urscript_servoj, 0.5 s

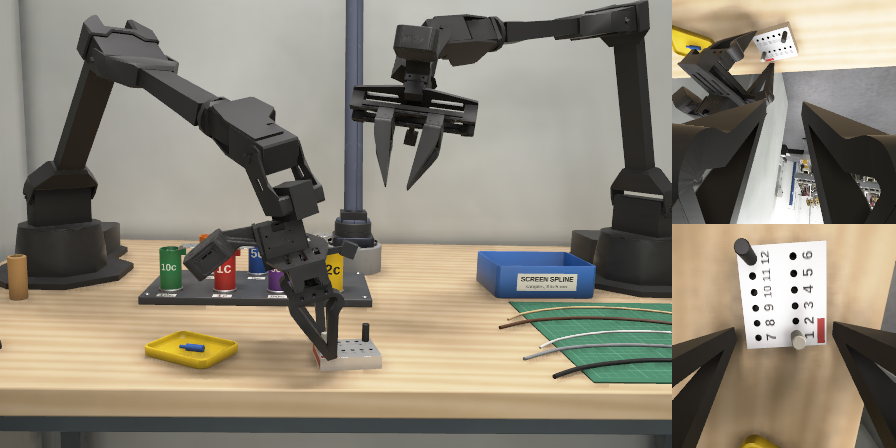R joints 44 40 70 13 62 120, 430 -59 875, -3 26 -97, 99 14 1, 66. L joints 65 15 83 -27 57 61, 350 28 1043, 53 -24 -82, 27 96 -11, 24. Camera 1092 -71 1106, -99 4 -16, 3 100 2
servoj([0.7619, 0.6899, 1.2204, 0.2355, 1.0810, 2.0933]) # right
rq_move(0) # right
servoj([1.1364, 0.2673, 1.4470, -0.4687, 0.9876, 1.0699]) # left
rq_move(161) # left

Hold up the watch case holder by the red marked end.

servoj([0.7588, 0.7062, 1.2276, 0.2407, 1.0627, 2.0901]) # right
